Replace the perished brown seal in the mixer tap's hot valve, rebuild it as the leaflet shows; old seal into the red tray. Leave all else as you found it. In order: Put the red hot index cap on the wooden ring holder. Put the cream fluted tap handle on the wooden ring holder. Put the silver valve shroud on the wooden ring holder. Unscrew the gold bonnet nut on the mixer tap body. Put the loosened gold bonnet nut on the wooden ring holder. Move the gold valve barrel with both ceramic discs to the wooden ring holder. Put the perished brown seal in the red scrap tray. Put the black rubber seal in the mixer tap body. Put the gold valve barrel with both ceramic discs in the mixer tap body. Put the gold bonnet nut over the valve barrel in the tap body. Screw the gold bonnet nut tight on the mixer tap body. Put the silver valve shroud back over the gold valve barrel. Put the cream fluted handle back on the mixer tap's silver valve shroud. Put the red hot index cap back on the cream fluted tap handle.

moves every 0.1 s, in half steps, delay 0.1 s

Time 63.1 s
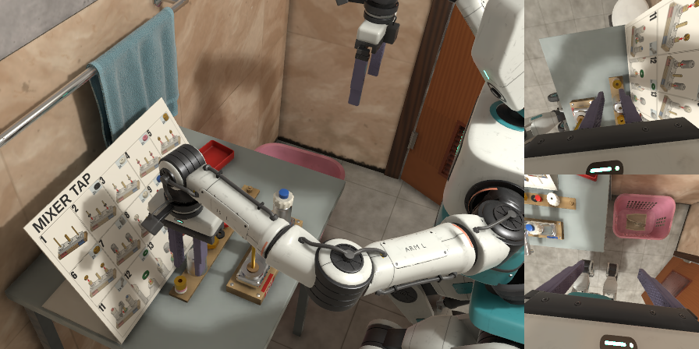C543 R566670509500600500544500590128e621623557 L480707411499600500408499540035e537656364

L596444521e523480464
L596458521e520486470
L593476521e519492474
L573508516e515508475
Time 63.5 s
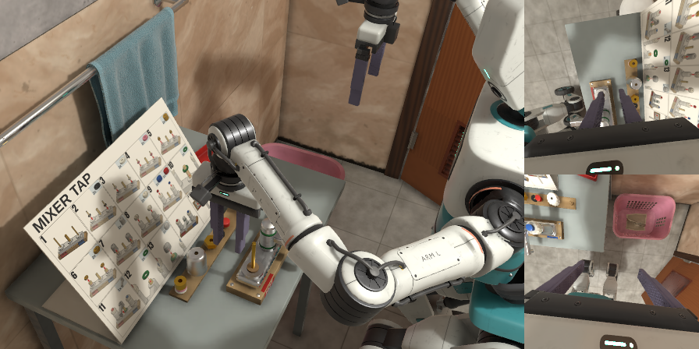C543 R566670509500600500544500590128e621623557 L501698415499600500408499540035e542652356

L536546509e508518483
L509574503
L501582501
L503574500
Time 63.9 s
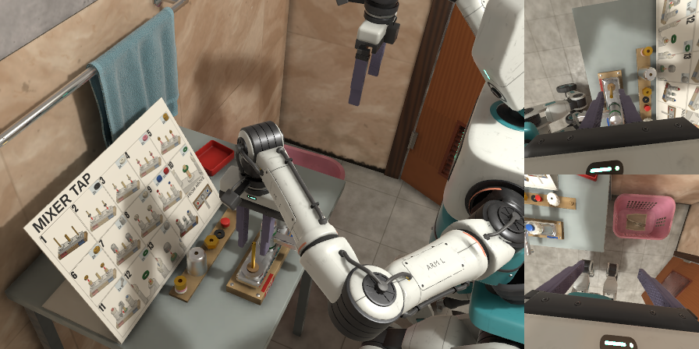C543 R566670509500600500544500590128e621623557 L505711416500600500408500540035e543657353

L500558500
L500540500
L500526500
L500512500
